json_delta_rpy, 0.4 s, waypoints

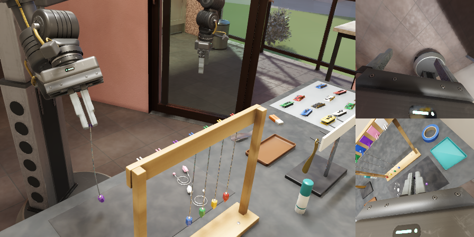R 436 -518 270, 51 -42 -75, -79 -58 -21, 6. L 507 378 80, 0 0 -100, 0 -100 0, 110. Base. Camera 746 -1027 609, -21 84 -49, 96 26 4

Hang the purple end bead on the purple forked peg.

{"right": {"position": {"x": 70.6, "y": -8.1, "z": 27.9}, "rotation": {"roll": -6.7, "pitch": 0.8, "yaw": 9.2}, "grip": 0.00}, "left": {"position": {"x": 0.3, "y": -0.3, "z": 0.0}}}
